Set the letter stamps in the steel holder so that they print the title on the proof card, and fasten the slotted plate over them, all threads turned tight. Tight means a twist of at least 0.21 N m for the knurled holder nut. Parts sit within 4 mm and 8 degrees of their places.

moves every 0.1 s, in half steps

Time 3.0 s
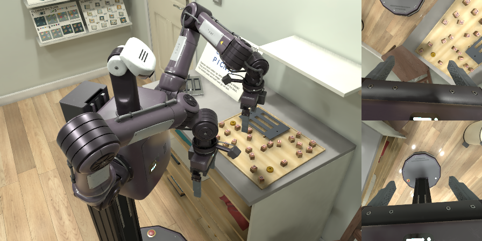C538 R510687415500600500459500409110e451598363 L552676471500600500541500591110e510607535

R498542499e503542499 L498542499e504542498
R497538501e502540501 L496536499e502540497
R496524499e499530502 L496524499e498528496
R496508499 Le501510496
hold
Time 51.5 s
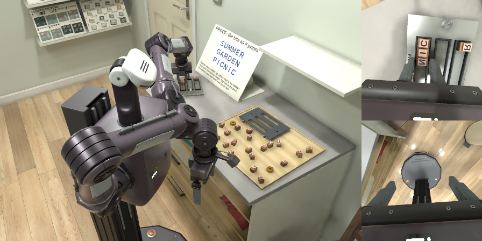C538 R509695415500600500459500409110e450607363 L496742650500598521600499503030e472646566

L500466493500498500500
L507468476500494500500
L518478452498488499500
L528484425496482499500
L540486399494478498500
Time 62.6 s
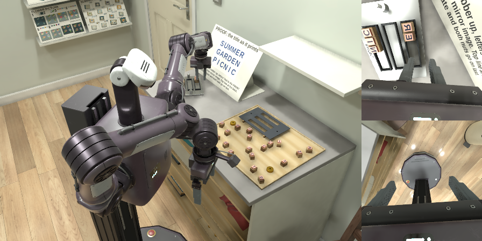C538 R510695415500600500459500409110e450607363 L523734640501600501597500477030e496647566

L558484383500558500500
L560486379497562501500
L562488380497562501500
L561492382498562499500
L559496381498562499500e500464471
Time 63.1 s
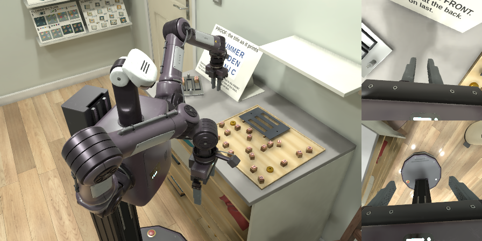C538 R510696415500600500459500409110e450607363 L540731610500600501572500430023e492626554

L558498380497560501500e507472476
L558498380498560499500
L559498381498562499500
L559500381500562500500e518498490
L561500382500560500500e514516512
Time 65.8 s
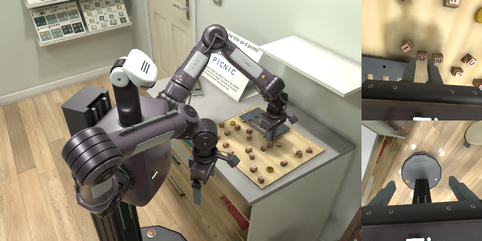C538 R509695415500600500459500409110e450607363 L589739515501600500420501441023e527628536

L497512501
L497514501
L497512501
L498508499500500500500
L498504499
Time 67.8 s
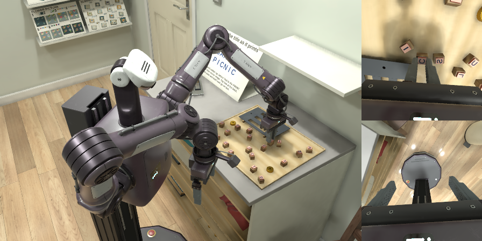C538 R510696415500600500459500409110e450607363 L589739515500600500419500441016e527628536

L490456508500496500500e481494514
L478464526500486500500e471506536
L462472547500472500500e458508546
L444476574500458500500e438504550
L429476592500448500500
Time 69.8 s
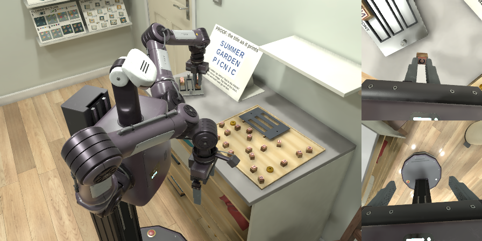C538 R509695415500600500459500409110e450607363 L516727616500600499587499451016e470634559

L420512603503440499500
L425512596503444499500
L434512586500450500500
L453510565500464500500
L471508541502478501500
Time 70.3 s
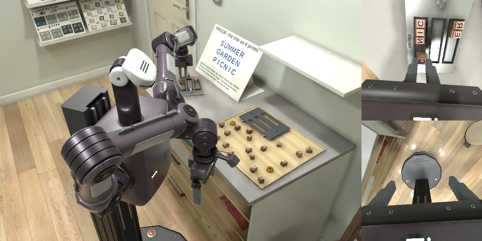C538 R509695415500600500459500409110e450607363 L496731643501600499600499501016e479646567

L485504519502488501500
hold
hold
hold
L498504499500502500500
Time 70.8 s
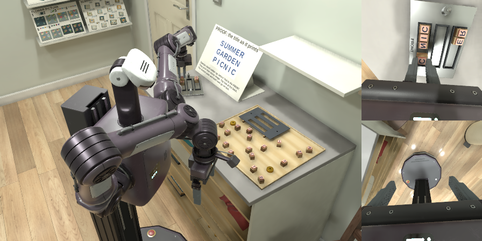C538 R509695415500600500459500409110e450607363 L495732644500600500600500504016e481649568

L498510499
L501518498
L501526498
L499528497
L498526499
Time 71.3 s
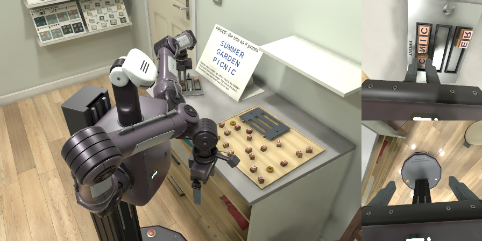C538 R509695415500600500459500409110e450607363 L496738644500600500600500503016e480651569

L498520499
L498514499
L497508501
L497506501
hold
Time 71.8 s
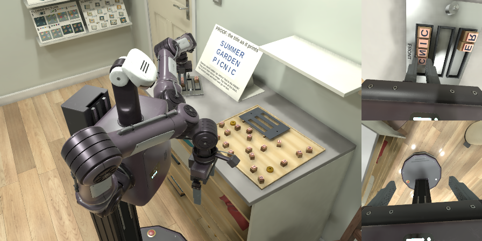C538 R509695415500600500459500409110e450607363 L496742645500600500600500503016e480654569

L498500499
hold
hold
L498500499500502500515
hold
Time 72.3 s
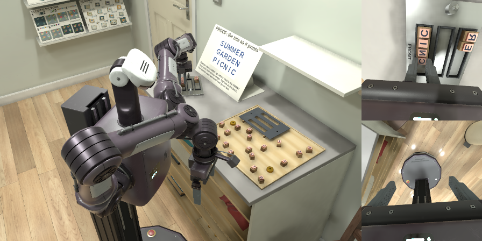C538 R509695415500600500459500409110e450607363 L496742645500600500600500503016e481654569

hold
hold
hold
hold
L497492498
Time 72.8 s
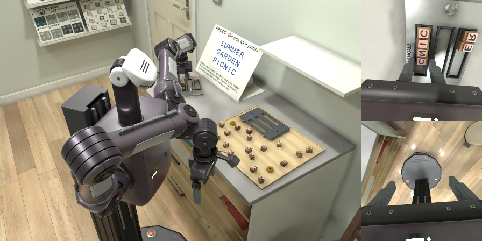C538 R509695415500600500459500409110e450607363 L496742645500600500600500502031e481654569

L497482498
L499476494
L504472491500502500500
L515476477500510500500
L532482454501518498500
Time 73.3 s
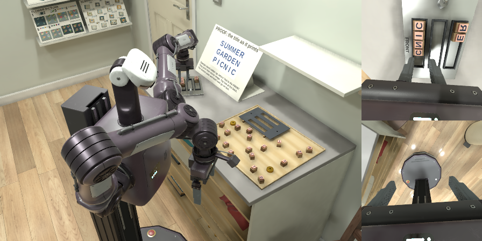C538 R509695415500600500459500409110e450607363 L499736641500600500600500497031e479649568

L551484430501528498500
L568484411500538500500
L578484400500542500500
L583486396500544500500
L584488395498544499500e495482489
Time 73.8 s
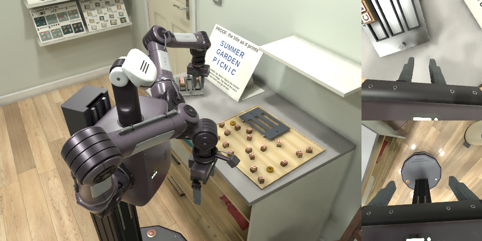C538 R509695415500600500459500409110e450607363 L519732615500600501592500460031e471637562

L582490394498544499500
L581494395498544499500
L581498395498544499500
L581498395500544500500
L581498395500544500500
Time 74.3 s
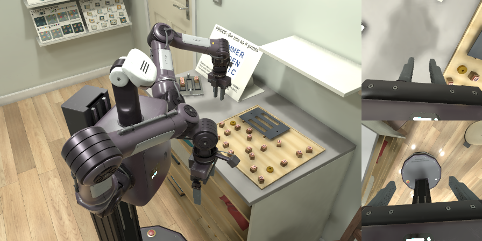C538 R510695415500600500459500409110e451607363 L541731589500600501570500428031e475634560

L581500395498544499500e551512510
L583498396498544499500e560518511
L581498395500544500500
L581498395500544500500
L580502397498544499500
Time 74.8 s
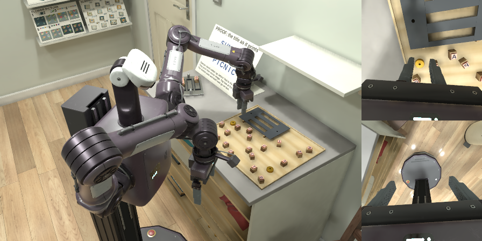C538 R510695415500600500459500409110e450607363 L566731556500600501529500404031e493638562

L578508400498542499500
L571510408500538500500
L560510424500532500500
L550508435498528499500
L547506440499526497500e560490463
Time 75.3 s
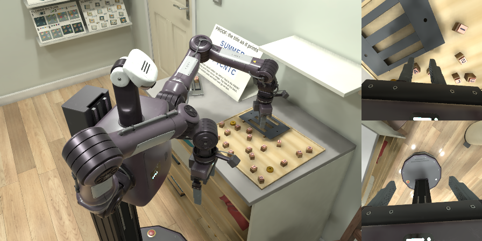C538 R510695415500600500459500409110e450607363 L584734534500600500496500400031e515648559

L552508436501526498500e562454438
L557510425501530498500e568454425
L552512429498530499500e561474433
L542512444498524499500
L527510463498516499500
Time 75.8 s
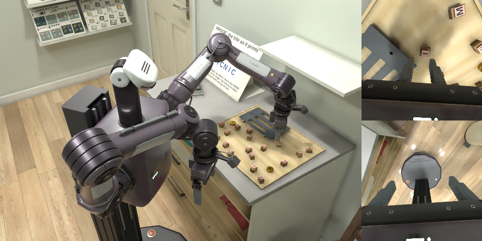C538 R510696414500600500459500409110e450607363 L598738517500600501472501404031e531640542

L511502483
L501498496
hold
hold
hold
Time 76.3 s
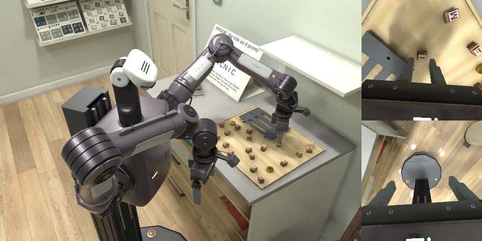C538 R509695415500600500459500409110e450607363 L599739516500600500470500405031e533639540

L498504499
L498510499
L498516499
L498520499
L498518499
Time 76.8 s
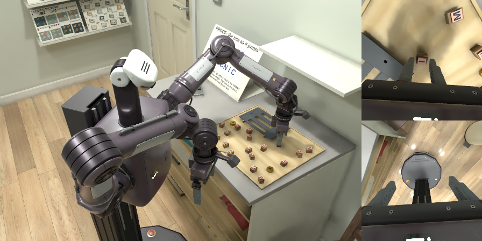C538 R510695415500600500459500409110e450607363 L599743516500600500470500405031e534641540

L498514499
hold
hold
L496498499501500498486
L496498499
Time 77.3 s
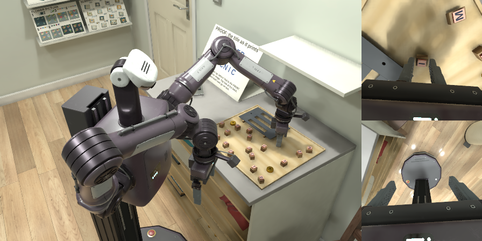C538 R509695415500600500459500409110e450607363 L599745516501600500470500405031e535642540

hold
hold
hold
hold
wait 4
L498498499500500500492
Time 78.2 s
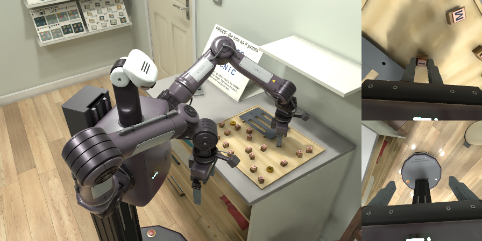C538 R510695415500600500459500409110e450607363 L599745516501600500470500405023e535642540

hold
hold
L496484499
L496470499
L494460501500498500500
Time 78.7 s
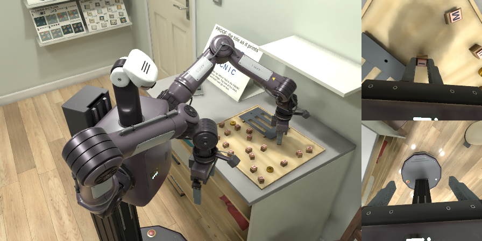C538 R510695415500600500459500409110e450607363 L599741516501600500470500404023e534640540

L490458508500496500500
L476464525500488500500
L460472546500480500500
L447478563500474500500
L437480571500468500500e438514557
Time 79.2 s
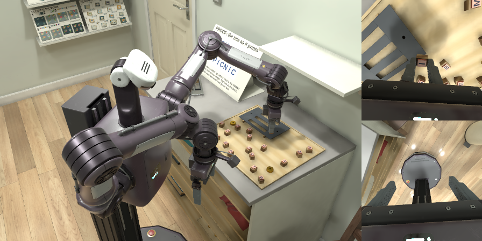C538 R510695415500600500459500409110e450607363 L590733527501600500488500401023e523640550

L432480575502466501500e432494541
L429480578502464501500e427482531
L426482583502464501500e421482525
L421482591500460500500e416478519
L413484599499456502500
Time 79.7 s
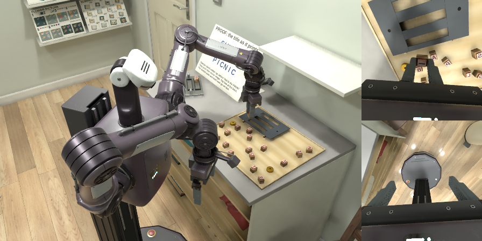C538 R510695415500600500459500409110e450607363 L570728551501600500524499403023e500637560

L411492602501456503500
L411498602502454501500
L411498602500454500500
L412498600500456500500
L412498600502456501500
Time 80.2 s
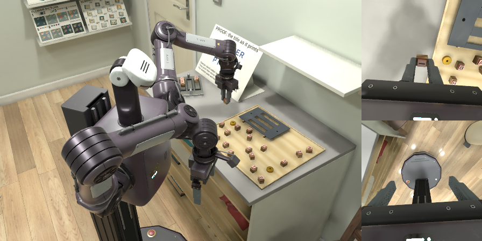C538 R509695415500600500459500409110e451607363 L545728580501600499563499423023e479632559

L411498602502454501500
L411498602500454500500
L414498601500456500500
L414502601502456501500
L412508600502456501500
